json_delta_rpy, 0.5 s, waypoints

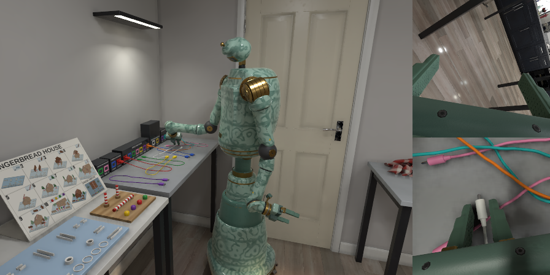R 363 -515 879, -24 -59 -77, -93 37 0, 22. L -166 320 691, -90 31 -32, -2 69 72, 110. Base. Camera 486 1391 1437, -18 -95 -26, -98 18 1

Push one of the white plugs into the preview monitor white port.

{"right": {"position": {"x": 0.0, "y": 0.0, "z": -0.4}, "rotation": {"roll": 0.1, "pitch": 0.0, "yaw": 0.0}, "grip": 0.00}, "left": {"position": {"x": 0.0, "y": -0.2, "z": 0.1}}, "base": {"forward": 0.1, "left": 0.0, "turn_left": 0.0}}
